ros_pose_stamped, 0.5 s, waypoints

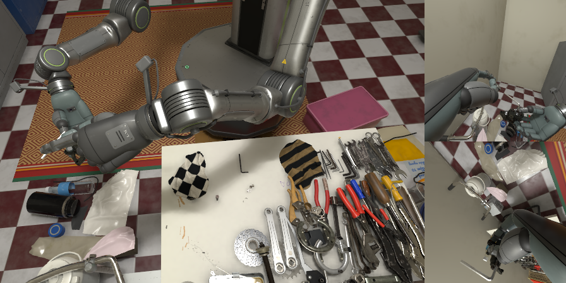R 778 21 243, 45 89 11, 5 10 -99, 1, tips 18 45 147, 24 65 149, 5 63 149, -15 60 144, -33 62 130. L 747 126 361, 12 -70 -71, -97 8 -25, 0, tips 39 -96 112, 35 -134 143, 6 -48 77, -12 -45 70, -26 -44 66. Camera 807 519 830, -40 -34 -85, -64 77 -1
right_pose: {position: {x: 0.7778, y: 0.0207, z: 0.2432}, orientation: {x: -0.649, y: 0.153, z: -0.174, w: 0.725}}
right_gripper: {position: 0.0012}
right_thumb: {thumb_x: 0.0180, thumb_y: 0.0451, thumb_z: 0.1473}
right_index: {index_x: 0.0235, index_y: 0.0651, index_z: 0.1491}
right_middle: {middle_x: 0.0045, middle_y: 0.0630, middle_z: 0.1489}
right_ring: {ring_x: -0.0153, ring_y: 0.0599, ring_z: 0.1444}
right_little: {little_x: -0.0328, little_y: 0.0617, little_z: 0.1300}
left_pose: {position: {x: 0.7472, y: 0.1261, z: 0.3611}, orientation: {x: 0.590, y: -0.711, z: 0.332, w: 0.190}}
left_gripper: {position: 0.0000}
left_thumb: {thumb_x: 0.0392, thumb_y: -0.0956, thumb_z: 0.1122}
left_index: {index_x: 0.0346, index_y: -0.1336, index_z: 0.1431}
left_middle: {middle_x: 0.0063, middle_y: -0.0480, middle_z: 0.0769}
left_ring: {ring_x: -0.0117, ring_y: -0.0448, ring_z: 0.0703}
left_little: {little_x: -0.0263, little_y: -0.0445, little_z: 0.0660}

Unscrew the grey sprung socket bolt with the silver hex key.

right_pose: {position: {x: 0.7780, y: 0.0210, z: 0.2449}, orientation: {x: -0.667, y: 0.146, z: -0.189, w: 0.705}}
right_gripper: {position: 0.0000}
right_thumb: {thumb_x: 0.0143, thumb_y: 0.0811, thumb_z: 0.1293}
right_index: {index_x: 0.0233, index_y: 0.0415, index_z: 0.1378}
right_middle: {middle_x: 0.0054, middle_y: 0.0523, middle_z: 0.1435}
right_ring: {ring_x: -0.0140, ring_y: 0.0539, ring_z: 0.1415}
right_little: {little_x: -0.0328, little_y: 0.0616, little_z: 0.1300}
left_pose: {position: {x: 0.7511, y: 0.1142, z: 0.3591}, orientation: {x: 0.543, y: -0.788, z: 0.257, w: 0.135}}
left_thumb: {thumb_x: 0.0392, thumb_y: -0.0938, thumb_z: 0.1126}
left_index: {index_x: 0.0341, index_y: -0.1310, index_z: 0.1441}
left_middle: {middle_x: 0.0063, middle_y: -0.0482, middle_z: 0.0760}
left_ring: {ring_x: -0.0117, ring_y: -0.0449, ring_z: 0.0701}
left_little: {little_x: -0.0258, little_y: -0.0448, little_z: 0.0651}
